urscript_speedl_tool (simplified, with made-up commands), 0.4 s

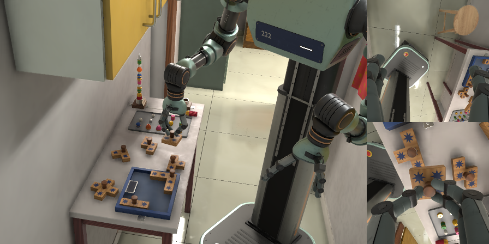R 12 844 1243, -1 100 0, -92 -1 40, 9, tips 0 -14 145, 12 13 146, -12 12 146. L 335 703 816, -22 97 1, -97 -22 5, 126, tips 0 75 145, 12 -74 147, -12 -74 147. Base. Camera 961, 3 54 84, 100 -6 0

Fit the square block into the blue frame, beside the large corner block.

right: speedl(in_tool([0.214, 0.044, -0.003, -0.03, 0.01, -0.25]), a=5)
right: rq_move(255)
right: set_thumb([0.000, 0.000, 0.000])
right: set_index([0.000, 0.000, 0.000])
right: set_middle([0.000, 0.000, 0.000])
left: speedl(in_tool([0.001, 0.000, 0.001, 0.00, 0.00, 0.00]), a=5)
left: rq_move(0)
left: set_thumb([0.000, 0.000, 0.000])
left: set_index([0.000, 0.000, 0.000])
left: set_middle([0.000, 0.000, 0.000])
set_base([0.000, 0.000, 0.000])
